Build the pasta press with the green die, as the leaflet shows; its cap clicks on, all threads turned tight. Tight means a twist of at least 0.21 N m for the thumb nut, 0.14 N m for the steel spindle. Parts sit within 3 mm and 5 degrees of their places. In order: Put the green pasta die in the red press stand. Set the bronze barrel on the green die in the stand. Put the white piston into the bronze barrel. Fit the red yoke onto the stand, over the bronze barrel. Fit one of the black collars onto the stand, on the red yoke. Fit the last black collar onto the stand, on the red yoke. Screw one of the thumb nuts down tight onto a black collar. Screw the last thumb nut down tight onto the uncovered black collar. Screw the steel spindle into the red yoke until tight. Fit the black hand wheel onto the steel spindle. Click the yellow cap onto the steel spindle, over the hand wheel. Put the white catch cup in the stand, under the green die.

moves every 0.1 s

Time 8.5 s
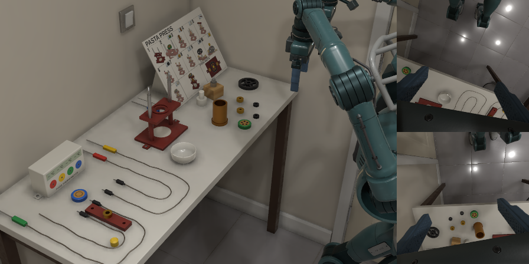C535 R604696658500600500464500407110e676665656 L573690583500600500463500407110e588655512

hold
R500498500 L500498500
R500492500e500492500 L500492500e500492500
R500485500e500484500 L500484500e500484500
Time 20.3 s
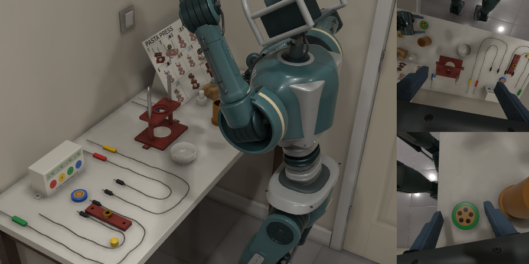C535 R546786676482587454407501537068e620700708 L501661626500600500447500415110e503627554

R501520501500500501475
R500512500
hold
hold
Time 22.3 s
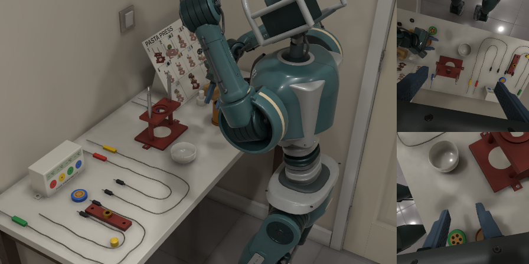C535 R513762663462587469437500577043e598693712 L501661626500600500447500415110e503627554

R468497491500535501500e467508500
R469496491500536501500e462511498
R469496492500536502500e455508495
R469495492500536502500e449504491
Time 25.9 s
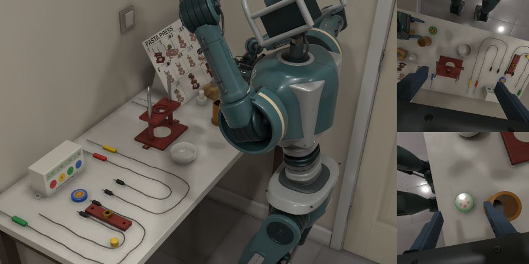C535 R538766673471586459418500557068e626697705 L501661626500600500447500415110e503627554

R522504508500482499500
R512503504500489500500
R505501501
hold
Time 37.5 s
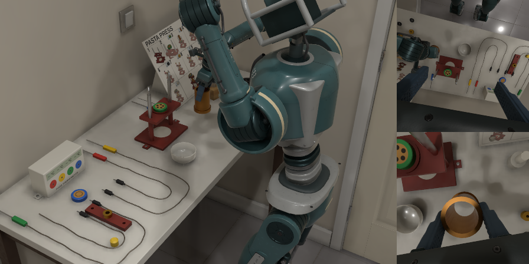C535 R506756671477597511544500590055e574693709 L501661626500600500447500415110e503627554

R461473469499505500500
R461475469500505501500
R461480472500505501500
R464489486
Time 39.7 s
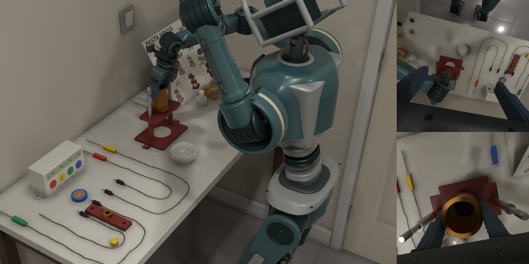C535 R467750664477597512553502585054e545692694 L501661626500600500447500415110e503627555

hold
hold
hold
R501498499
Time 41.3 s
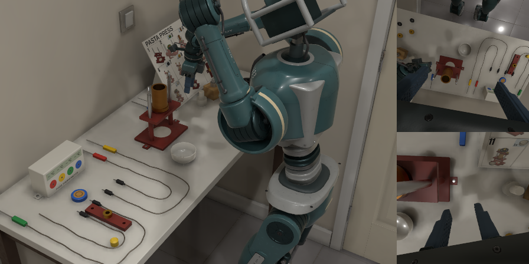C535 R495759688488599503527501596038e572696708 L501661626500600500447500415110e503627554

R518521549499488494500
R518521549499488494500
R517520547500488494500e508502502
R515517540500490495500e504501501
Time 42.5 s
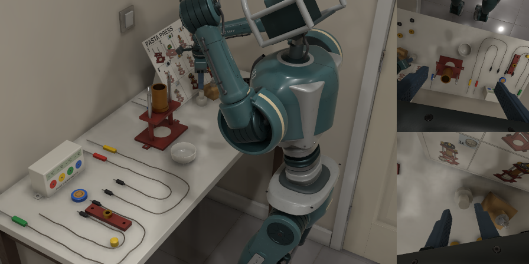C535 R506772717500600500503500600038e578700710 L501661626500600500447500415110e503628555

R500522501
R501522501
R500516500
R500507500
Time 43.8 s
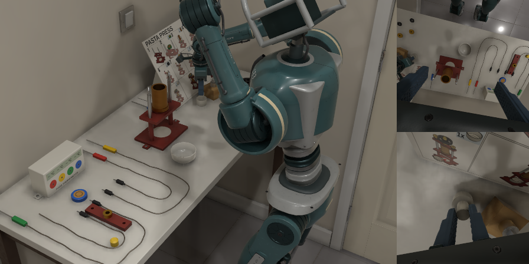C535 R506781718500600500503500600021e576704709 L501661626500600500447500415110e503628555

R500483500500500500490
R498471497
R494461491
R489456484
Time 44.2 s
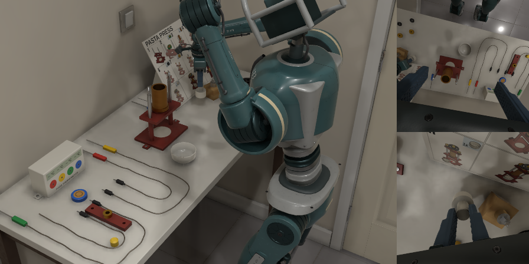C535 R504768715500600500503500600021e577700710 L501661626500600500447500415110e503628555

R484455478
R482458474
R481458474
R482458473
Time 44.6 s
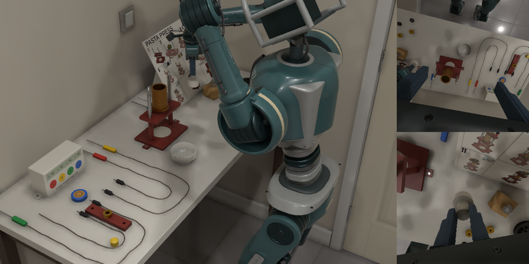C535 R496749705500600500503500600021e572693708 L501661626500600500447500415110e503628555

R481458473e482480492
R481459473499500500500e480478490
R481457473
R482459473
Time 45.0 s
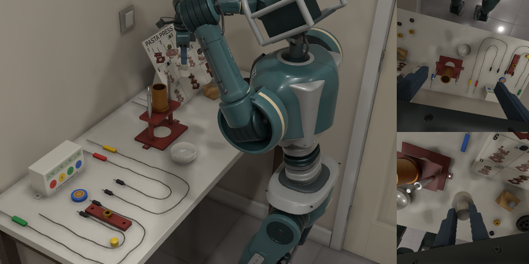C535 R488732693500600499503501600021e563684704 L501661626500600500447500415110e503627554

R481458473
R479462471
R476469466
R473480462
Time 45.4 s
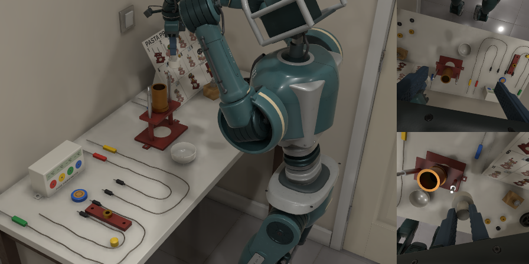C535 R479717680500600499503501600021e552677696 L501661626500600500447500415110e503627554

R471491459
R473506462
R478522469
R486528480499500501500
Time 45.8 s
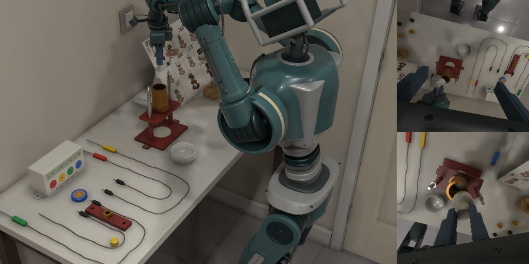C535 R469720667501600499503501600021e540676686 L501661626500600500447500415110e503627554

R493526490
R498517497
R500508500
R500501500
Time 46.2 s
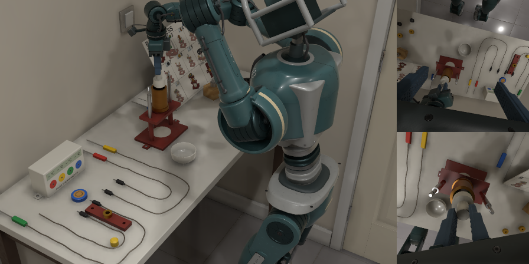C535 R467727664500600498503502600021e539680686 L501661626500600500447500415110e503627554

hold
hold
R499502499501500500500
R498505499
R498512499501500499500
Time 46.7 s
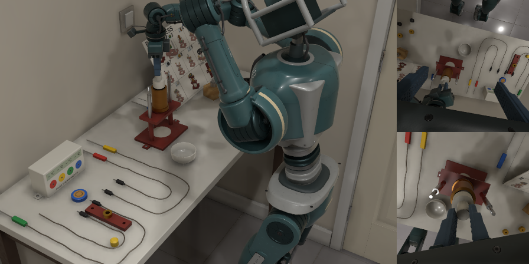C535 R467729664500600499503501600021e538681685 L501661626500600500447500415110e503627554

R499518500
R500523500
R500523500
R500522500
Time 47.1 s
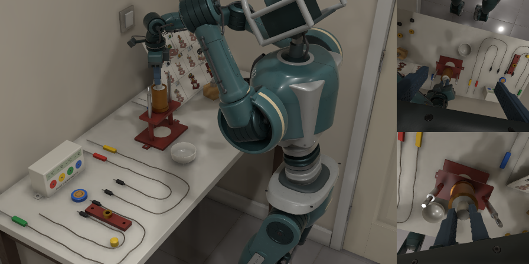C535 R467738664501600500503500600021e538685686 L501661626500600500447500415110e503627554

R500518499
R500511499
R500504499500500501510
R499500500500500501504
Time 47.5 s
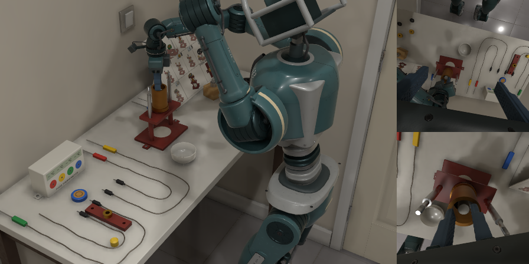C535 R467742663500600500503500600027e538687686 L501661626500600500447500415110e503627554

hold
R500500500
hold
hold
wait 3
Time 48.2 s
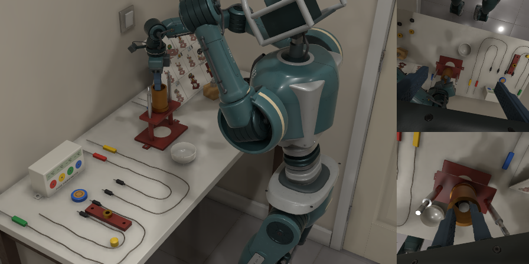C535 R467742664500600500503500600025e538687686 L501661626500600500447500415110e503627554

R500500500500500500509 L495510494500498500460
L488520487500496500460
L481531479500493500460
R499498500 L477538474500492500460
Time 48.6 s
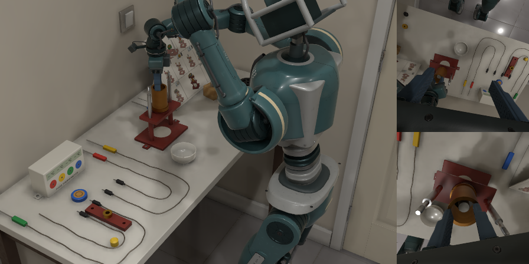C535 R467742664500600500503500600034e538687686 L497669621499600500452500412092e499628548

R500491500 L475542472500491500460e474512468
R500483500500500500506 L474543472500491500461e473516469
R502477500 L474544471500491500500e471521470
R505475502500501499500 L475543471500491500500
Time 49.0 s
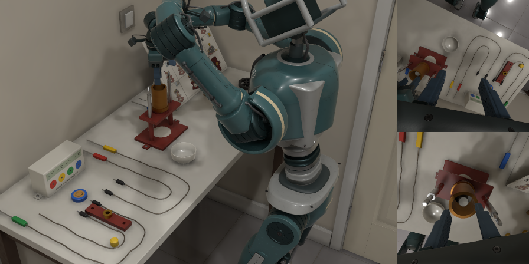C535 R467735664500600500503500600040e538685686 L484690608500600500465500406051e487634535

R517479510500503500500 L475543472500490500500
R531489517500506500500 L475542472500490500500e480521474
R542499524500508500500 L475543472500491500500e478526474
R546508526500509500500 L475543472500491500500e481527474
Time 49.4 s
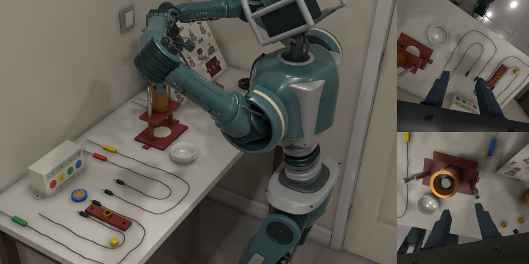C535 R481731671500600500512500599040e548682695 L474708596500600500479500402044e478643523

R547518526500510500500 L474543471500491500500e482532474
R546525525500510499500e545509525 L475542472500491500500e481538474
R544529524500509499500e544510521 L475543472499491500500e483540474
R543529524500509500500 L474544472499491500500e486542475
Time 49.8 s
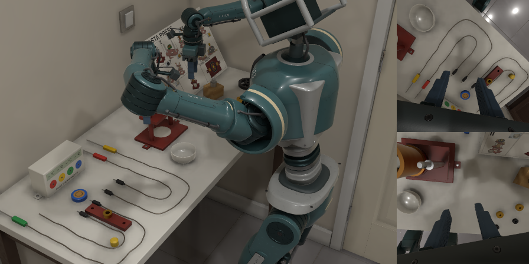C535 R500741681500600500526500597040e567685706 L463726584500600500492500400044e471658512

R543530524500510500500 L474544472500490500500e492538475
R543529524500510499500 L474543472500490501500e496536474
R543529523500509499500 L475542472500491501500e498534479
R543529523500509500500 L475543472500491500500e500534480
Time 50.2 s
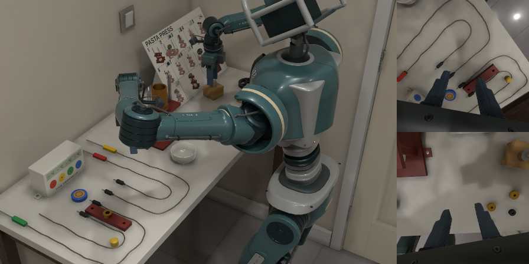C535 R516752690500600500537500593040e587691711 L454742574500600500504500400044e468674502

R544530524500509500500 L474544472500491500500e502529483
R543529524500509500500 L474543472500491501500e503526486
R543529523500509500500 L474543472500491501500e504526486
R543529523500509500500 L475543472500491500500e503522490
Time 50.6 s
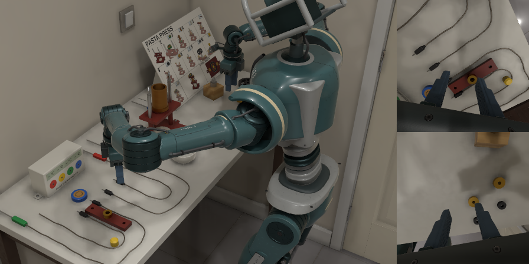C535 R534764700500600500550500587040e607695711 L443761562500600500518500402044e469686495

R543529524500509500500 L475542473500491500500
R542529524500509499500 L477538475500492501500
R541529523500509499500 L482530480500493501500e501513497
R538527520500509500500 L488521486500495500500e500510499
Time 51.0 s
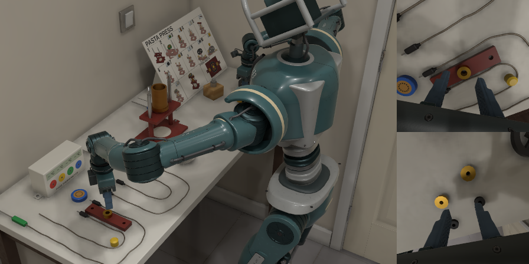C535 R552777709500600500561500579040e623698707 L433777552500600500529500404044e470693493

R529522515500507500500 L494511493e500507499
R519517510500505500500 Le500501500
R508510505
R502504502
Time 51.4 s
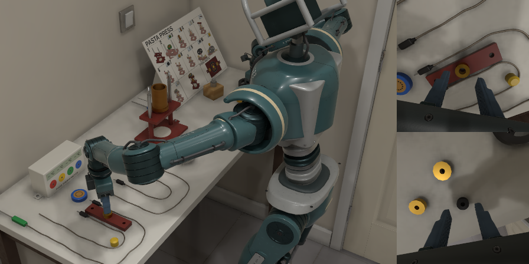C535 R561784714500600500567500574040e628698704 L432780550500600500531500405044e470694493

hold
hold
L501510501
L501520502
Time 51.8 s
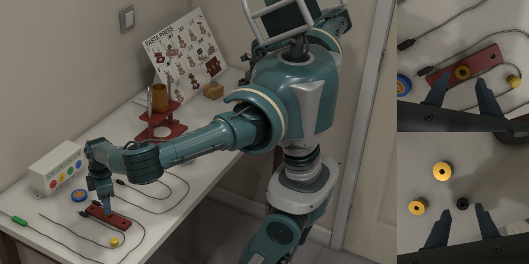C535 R561784714500600500567500575040e628698704 L432781550500600500531500405044e470694494

L501524502
L501519501
L501512500
hold
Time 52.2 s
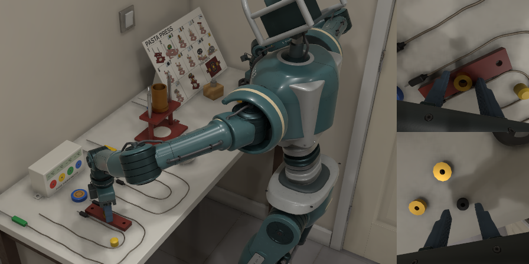C535 R561784714500600500567500575040e628698704 L432789551500600500531500405044e468697497

hold
L500499500500500500475
hold
hold
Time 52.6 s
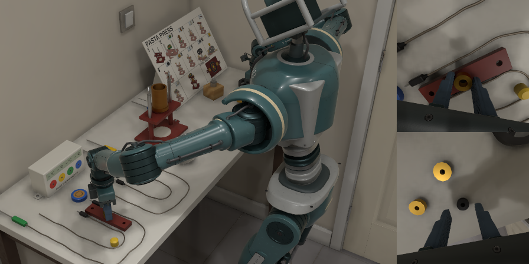C535 R561784714500600500567500575040e628698704 L432789551500600500531500405030e468697497

hold
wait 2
L500498500
L500489500
L500476502500499501500
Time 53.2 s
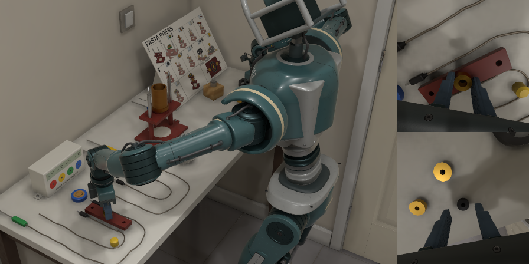C535 R561784714500600500567500575040e628698704 L432787550500600500531500405028e468696496

L502464510500496501500
R501500500 L505458519500491500500
L509461532500486500500
L512466541500483500500e488486522
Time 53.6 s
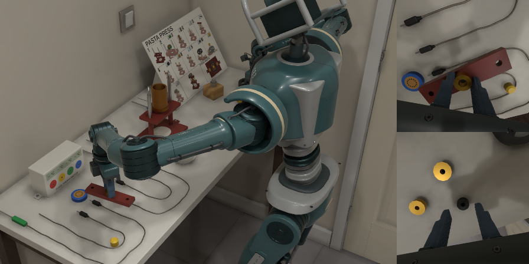C535 R561784714500600500567500575040e628698704 L435771560500600500545500411028e468692496

L515471545500482500500e486484528
L514471546501482500500
L515471545501482500500
L514471545500482500500
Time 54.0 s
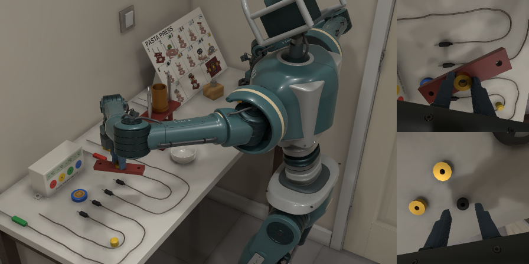C535 R561784714500600500567500575040e628699704 L440761577500600500565500424028e463686508

L514471545500481500500
L514471545500481500500
L514471545501482500500e495482537
L514471545501482500500
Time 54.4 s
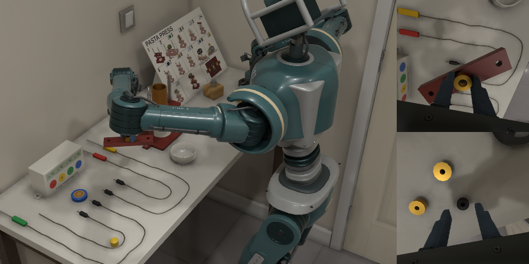C535 R561784714500600500567500575040e628698704 L447748598500600500584500446028e459680524

L514471545500482500500
L514471545500482500500
L514472545500482500500
L514471544500481500500
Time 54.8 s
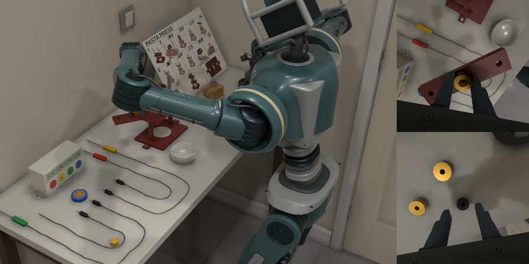C535 R561784714500600500567500575040e628698704 L453737617500600500596500471028e460674541

L515471545500481500500
L514472545501482500500
L515475547501482500500e516487545
L515479547500481500500e520490547
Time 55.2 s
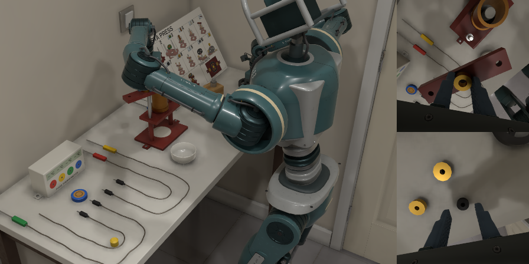C535 R561784714500600500567500575040e628698704 L459726636500600500600500498028e465669559

L516485550500481500500e523496551
L516491551500482501500e526503551
L515495549500483501500e529507550
L513498544500484500500e531511546
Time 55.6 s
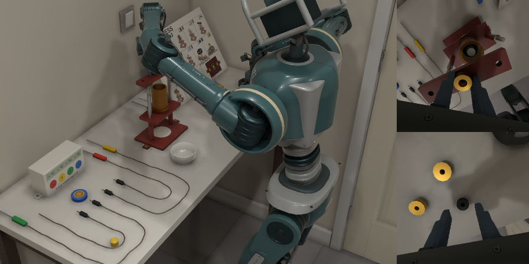C535 R561784714500600500567500575040e628698704 L465723657500600500597500524028e476670581

L509505530501489500500e522511531
L504512514501495500500e509509514
L500509503
L499502500500499500500
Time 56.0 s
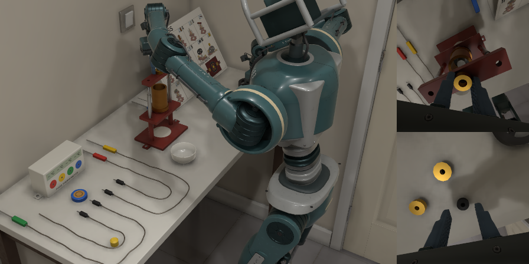C535 R561784714500600500567500575040e628698704 L467726663500600500595499531028e482674590

hold
hold
L499502499500500501500
L499506499
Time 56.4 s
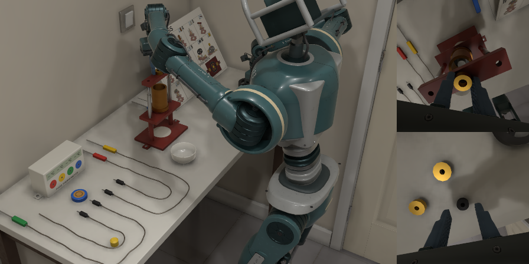C535 R561784714500600500567500575040e628698704 L467727663499600500595500532028e482674590

L499512499500500501500
L500517499
L500519499
L500517499
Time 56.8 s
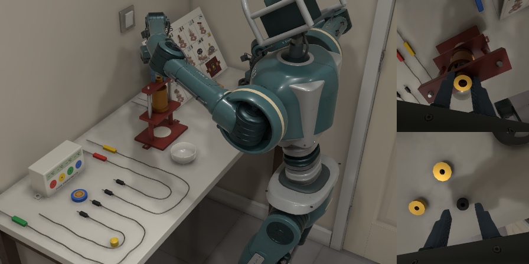C535 R561784714500600500567500575040e628698704 L467734663499600500595501532028e480677589

L500509500
hold
hold
hold
R500510499 L501500499500500500512
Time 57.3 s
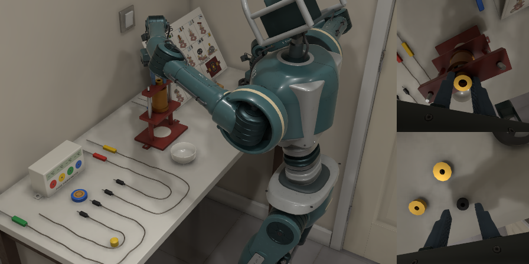C535 R561784714500600500567500575040e628698704 L466737663499600500595501532028e480678589

R500520499
R500523499
R500519499500500500475 L500498500
R500511500 L499487499
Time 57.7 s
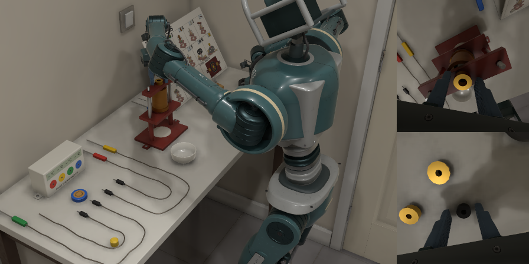C535 R561792714500600500567500574040e625700706 L467737663499600500595501532040e480678589

R500504500 L499476495501501500500
L496478482502504500500
L493488467502507501500
L490497455503509501500
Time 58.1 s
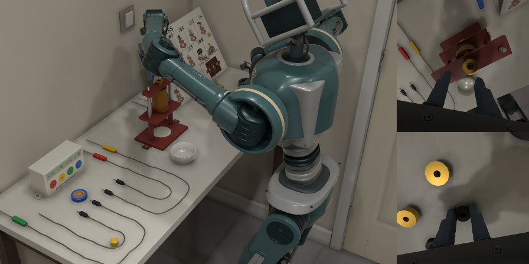C535 R561793714500600500567500574023e624700706 L466729658498600502596501528040e474671580

L490502449503510500500
R500500500500500500490 L490509447503511500500
R500498500 L490515449503511500500
R500488500 L490519450503511500500e485504446
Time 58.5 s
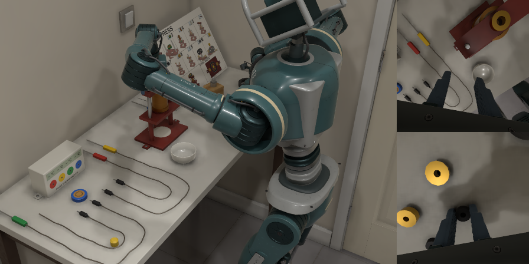C535 R561793714500600500567500574023e624700706 L461731637498600507599501514040e464670556

R499477499 L491521451503511500500
R492467496500499500500 L491521451503511500500
R483462493 L491521451503511499500
R471463488500498500500 L490522450503511499500
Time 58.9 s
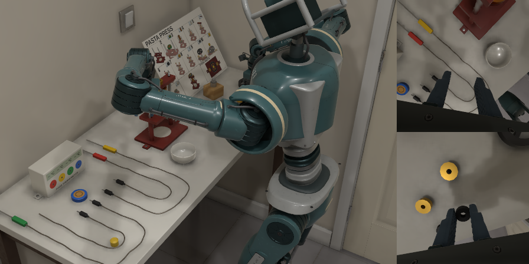C535 R558781712500600500566500575023e627699705 L457741614500599513600501496040e460674533

R462468484 L490522451503511500500
R459471482500498500500 L490521451503511500500
R458471482500497500500e463492512 L491521451503511499500e511517451
R458471482500497500500 L491521451503511499500e515516452
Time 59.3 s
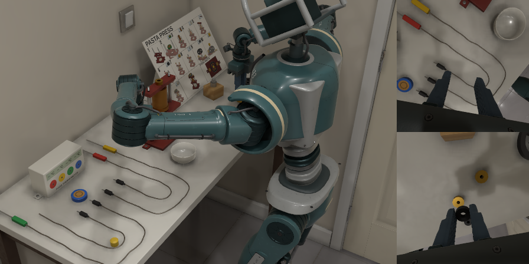C535 R541768705500600500563500577023e614697710 L453750593503598518598501480040e463682511

R458471482500498500500 L490521451503511499500e518517455
R458472482499498500500 L490522450503511499500e521518457
R458472482499497501500 L491521451503511499500
R459472482 L491521451503511499500
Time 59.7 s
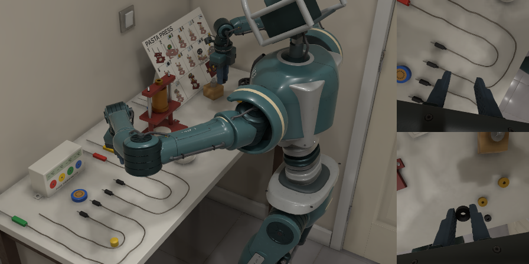C535 R526757699500600499561500579023e596693712 L450758575507597521594501466040e471689492

R459471482500498500500 L491521451503511499500
R458472482500497500500 L490521450503511499500
R457471481 L490522449502511498500
R458472481500498500500 L491522450502511498500
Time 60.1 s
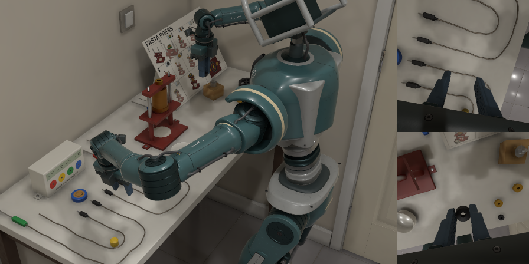C535 R506744690500600499558501582023e578688710 L445768551514596525587500450040e481695480

R459471482500497500500e458483485 L491521451502511498500
R459472482500497501500 L491520452502511498500
R458473482500498501500 L492519456502510498500
R458481482500498500500 L494515465502508499500
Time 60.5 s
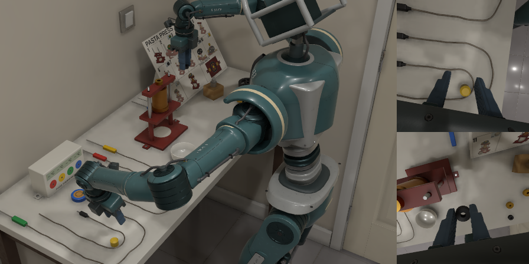C535 R488732683500600499555501584023e560682702 L442777531521594526578500438040e486697476

R460489483500498500500 L496510476501506499500
R473503488 L498505488
R487512494500499501500
R496510499
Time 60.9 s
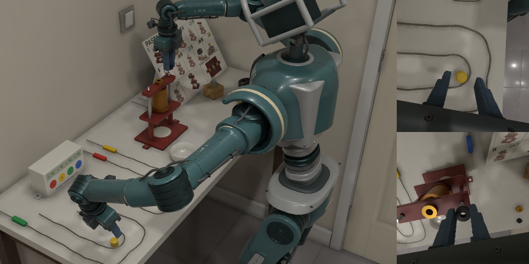C535 R476732677500600499553501585023e548682695 L441780525523594526575500433040e487698476

R499504500
hold
hold
R499502500
